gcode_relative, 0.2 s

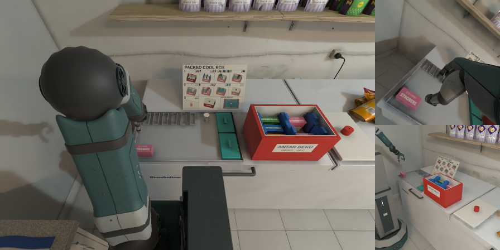R 159 -459 251, 13 -2 -99, 0 -100 2, 36, tips 15 12 124, 15 82 125, 6 44 74. Base. Head -90 48. Camera -60 94 865, 0 -67 -74, -100 0 0

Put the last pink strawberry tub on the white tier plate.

G91 G1 X3.8 Y0.0 Z-19.0 A0.0 B-0.6 C0.0 S40.1
M100 (thumb) 0.1 -3.2 0.0
M100 (index) -0.5 2.6 -0.1
